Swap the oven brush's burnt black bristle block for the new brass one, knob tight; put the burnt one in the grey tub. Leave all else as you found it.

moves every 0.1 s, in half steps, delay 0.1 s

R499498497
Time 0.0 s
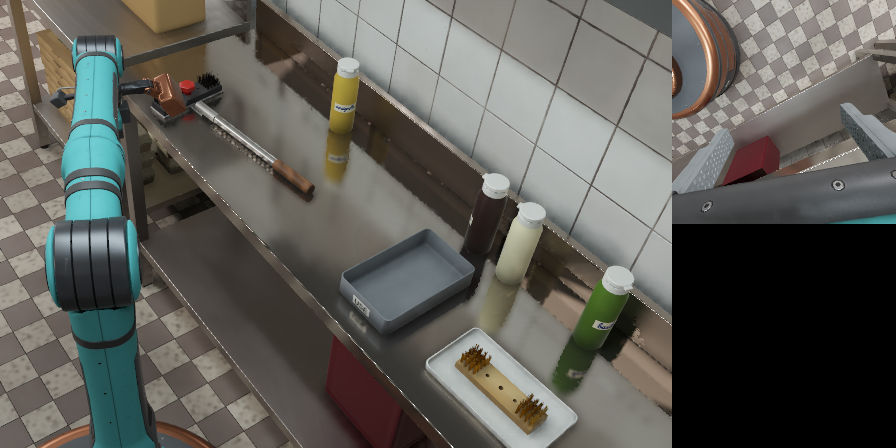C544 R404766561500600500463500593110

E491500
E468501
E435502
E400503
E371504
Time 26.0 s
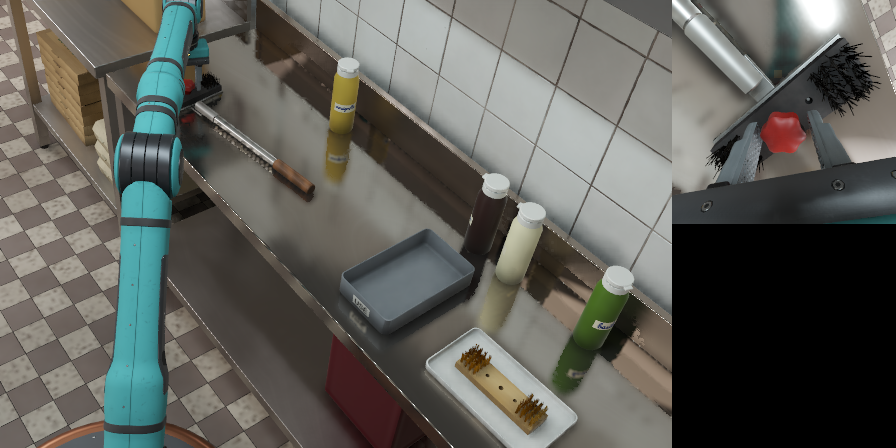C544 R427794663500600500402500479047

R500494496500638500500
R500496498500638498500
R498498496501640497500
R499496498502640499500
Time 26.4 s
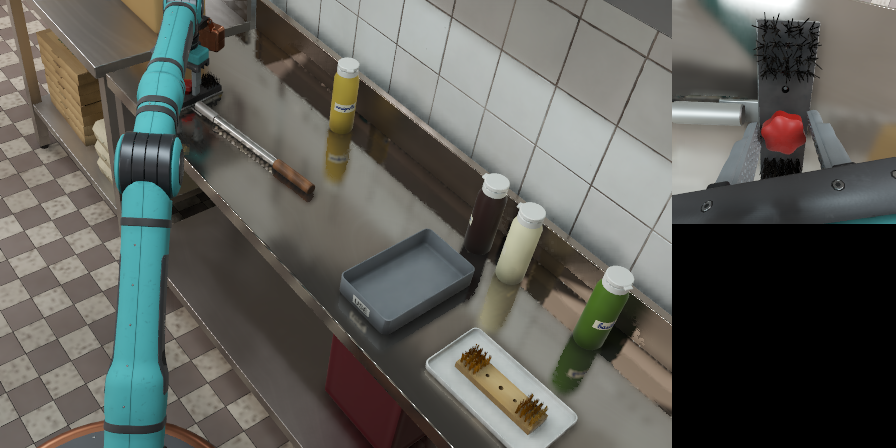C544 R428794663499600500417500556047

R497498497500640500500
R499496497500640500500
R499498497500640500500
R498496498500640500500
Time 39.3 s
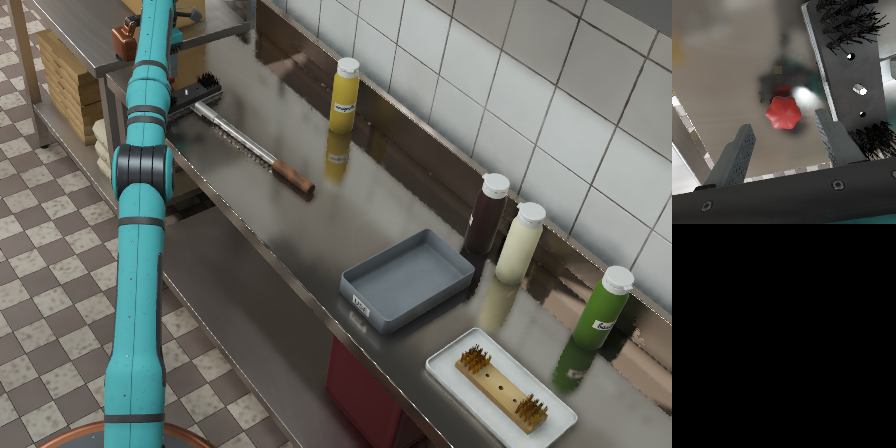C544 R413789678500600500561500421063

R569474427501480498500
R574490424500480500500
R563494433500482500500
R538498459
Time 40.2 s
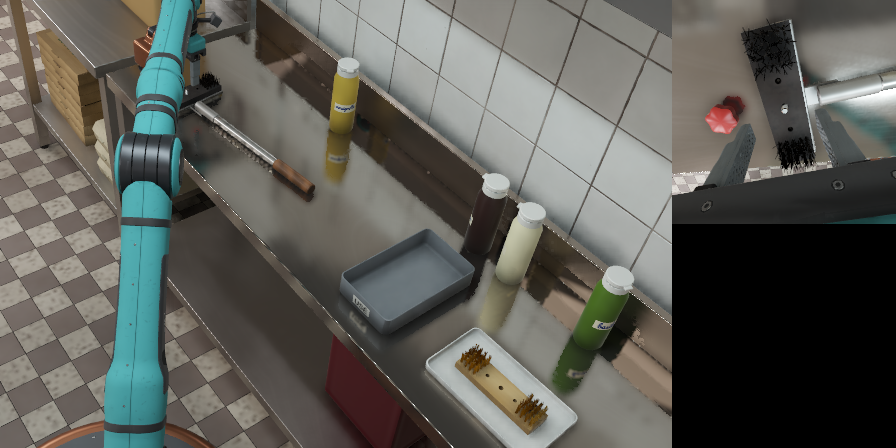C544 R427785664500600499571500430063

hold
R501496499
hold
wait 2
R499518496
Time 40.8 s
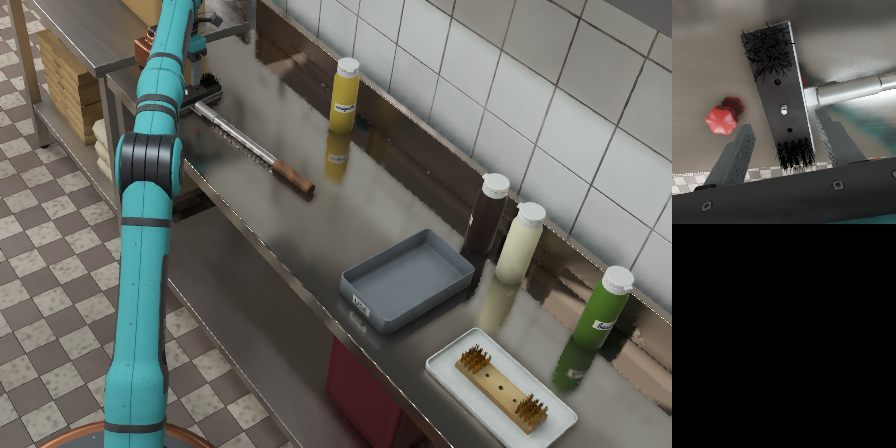C544 R428785664500600499571500430063

R499542496
R499564496
R497570497
R497558497
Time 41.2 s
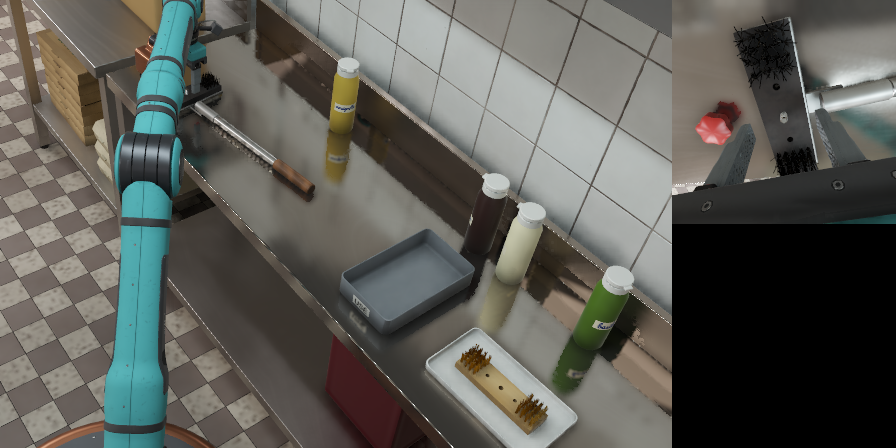C544 R428792663500600499571500430063

R499540496
R500520497
hold
hold
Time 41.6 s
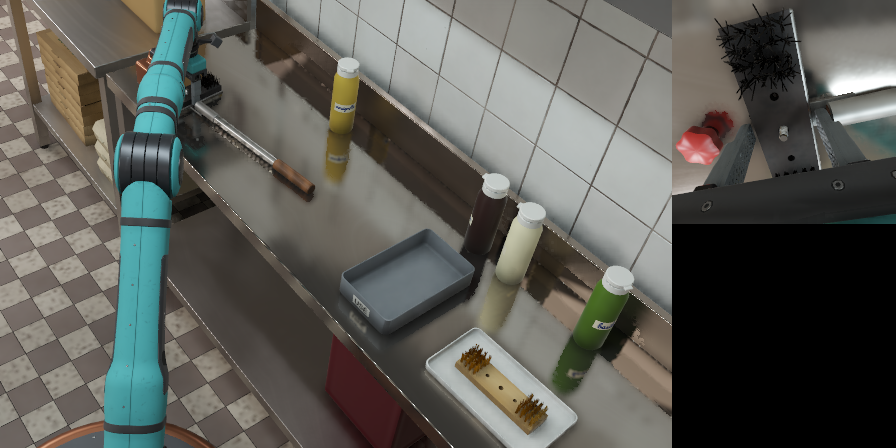C544 R428799663500600499571500430063

hold
R497496497501500499460
R497496497501500499460
R497496497500500500460
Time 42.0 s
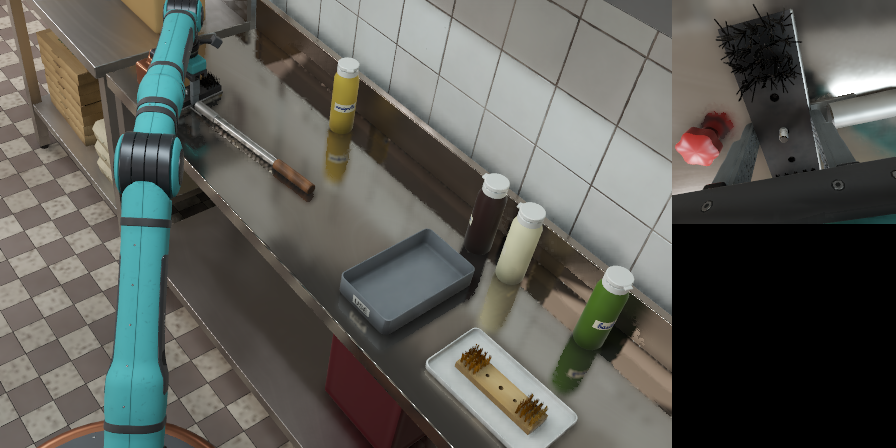C544 R428800663500600500571500430052

R500496497500500500490
R500496497500500500490
R500496497500500500490
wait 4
R499488499
R499478499
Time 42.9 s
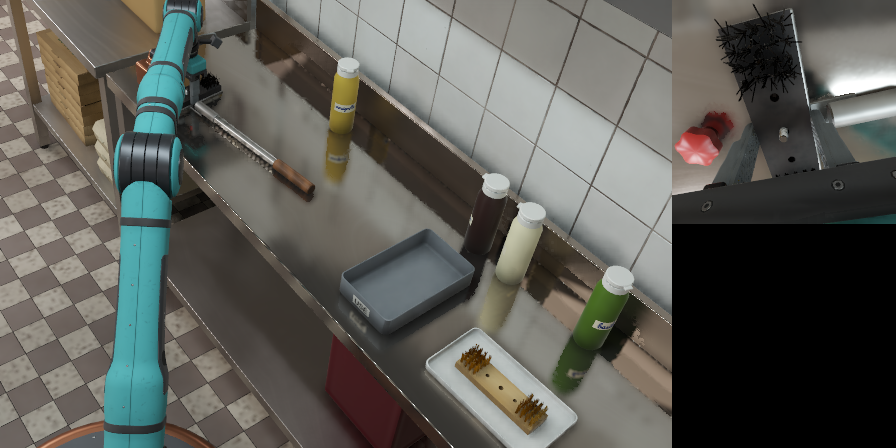C544 R428800663500600499571500430051

R499460499
R500442497
R499426496
R504420493501502499500
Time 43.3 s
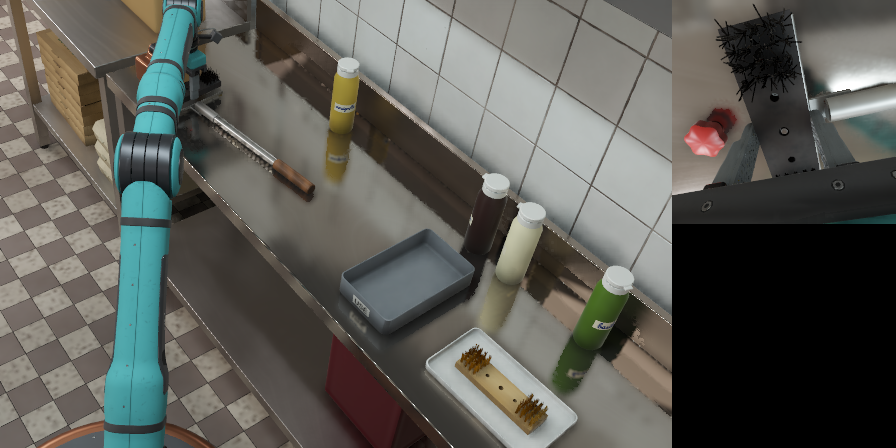C544 R427795663500600499571500430051

R528428466501520499500
R558444434501540499500
R590462401501560501500
R606478383502570501500
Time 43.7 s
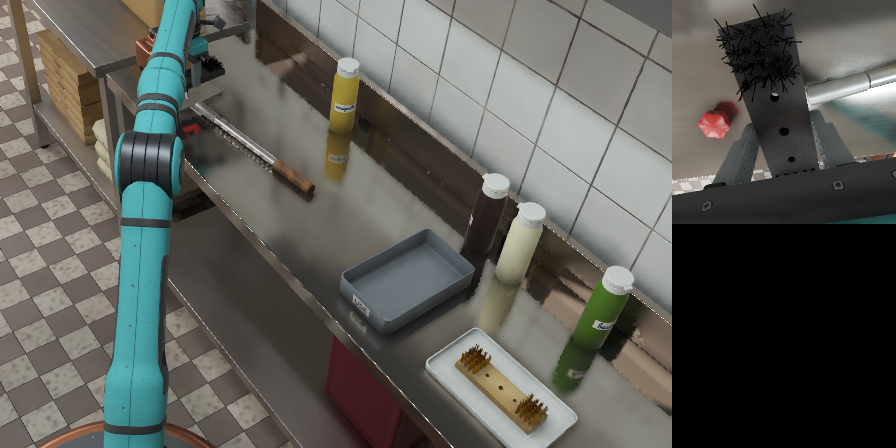C544 R431784660501600500565499424051

R614490375500576500500
R613496373500578500500
R613496371500578500500
R615494372500578500500
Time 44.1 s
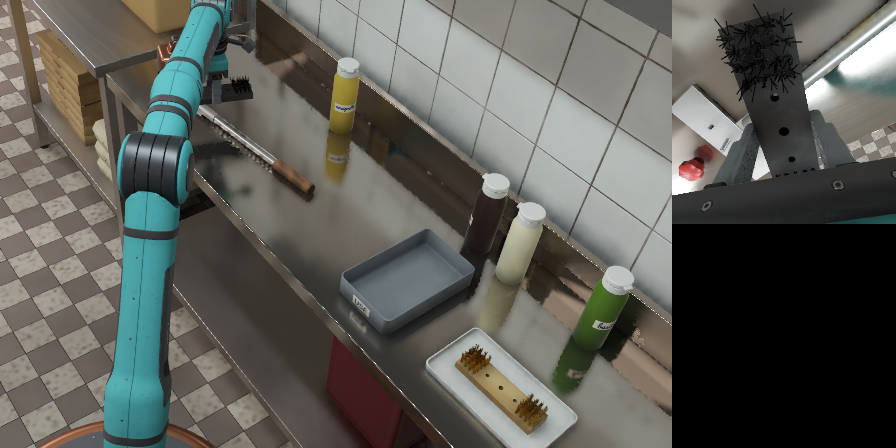C544 R450782640500600500527500404051

R616494373500578500500
R616494373498578500500
R615496372500578498500
R614496373500578498500
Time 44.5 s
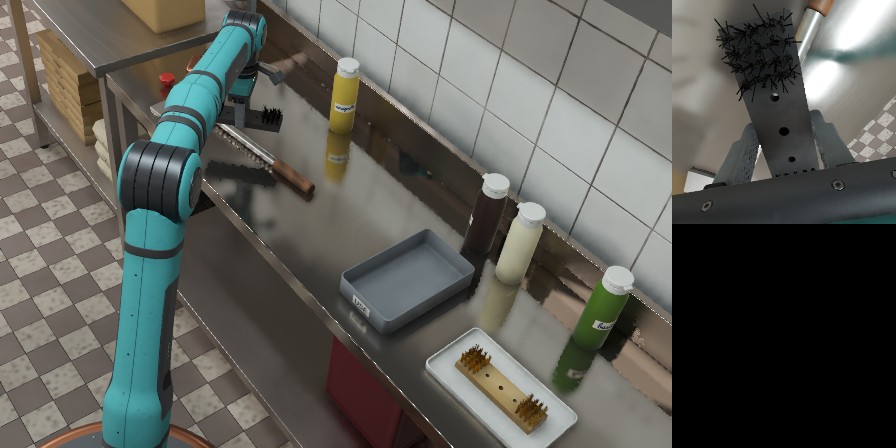C544 R469782619499600500482500402051

R615496372499578498500
R614496373500578500500
R615496372500578500500
R615494373500576500500
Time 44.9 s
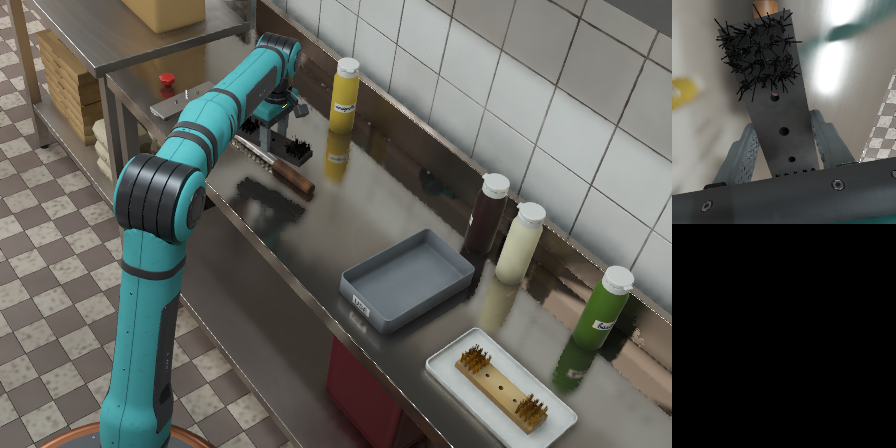C544 R489782598500600500440500420051

R616494373499576499500
R616496373498578499500
R616496373498578499500
R616496373499578497500
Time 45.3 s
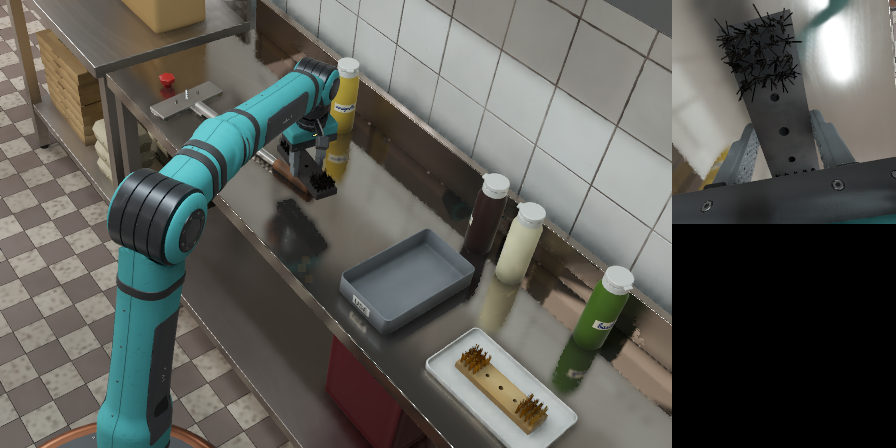C544 R511782574499600500408499460051

R617494373499578497500
R618496372499578498500
R616496373500578498500
R617496375500576498500
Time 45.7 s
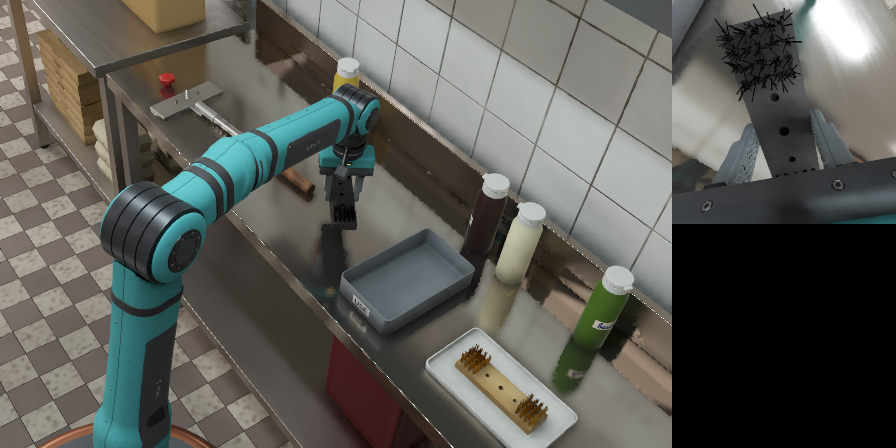C544 R528782556499600500400499499051

R617494375500576498500
R617496373498576498500
R615496373497576499500
R611496380497574499500
